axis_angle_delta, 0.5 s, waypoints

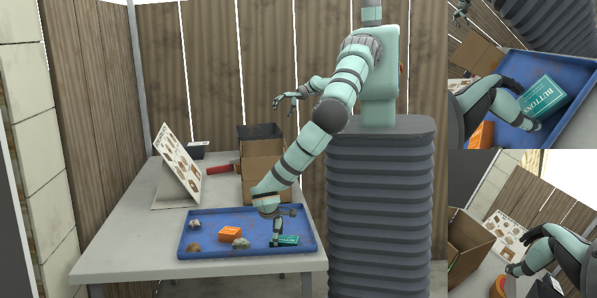R 388 -288 288, 34 47 -82, 77 36 53, 52, tips 13 7 104, 18 71 105, 3 72 105. L 242 418 26, 0 0 -100, -12 99 0, 68, tips 13 1 104, 17 -79 105, 4 -79 105. Base. Camera -116 1678 660, 36 -90 -25, -93 -35 -8

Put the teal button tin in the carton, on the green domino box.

right position: 0.0 0.0 0.0; gripper: 5.1; thumb: 0.0 0.0 0.0; index: 0.0 -0.1 0.0; middle: 0.0 -0.1 0.0
left position: 0.0 -0.1 -0.7; gripper: 6.5; thumb: 0.0 0.0 0.0; index: 0.0 0.5 0.0; middle: 0.0 0.5 0.0
base: 0.0 0.0 0.0
